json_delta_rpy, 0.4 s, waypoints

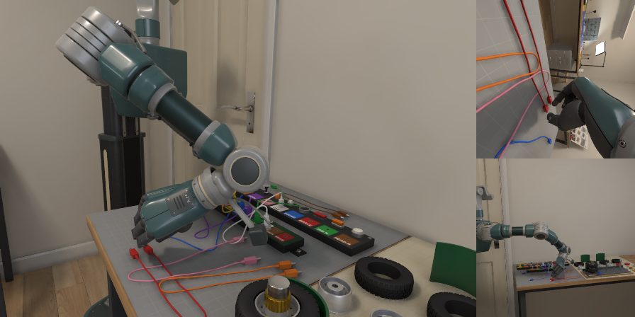R 431 -360 30, -69 23 -69, -31 -95 -1, 7, tips 15 31 125, 15 62 126, 6 44 74, -10 40 66, -21 39 59. Base. Camera 810 -708 293, -50 84 -21, 86 52 3

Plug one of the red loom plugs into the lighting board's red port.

{"arm": {"position": {"x": -3.9, "y": 1.5, "z": -16.4}, "thumb": {"thumb_x": 0.0, "thumb_y": 0.1, "thumb_z": 0.0}, "index": {"index_x": -0.3, "index_y": 0.2, "index_z": -0.1}, "middle": {"middle_x": -0.2, "middle_y": 0.2, "middle_z": -0.5}, "ring": {"ring_x": 0.0, "ring_y": 0.0, "ring_z": -0.6}, "little": {"little_x": -0.4, "little_y": -0.1, "little_z": -0.8}}}
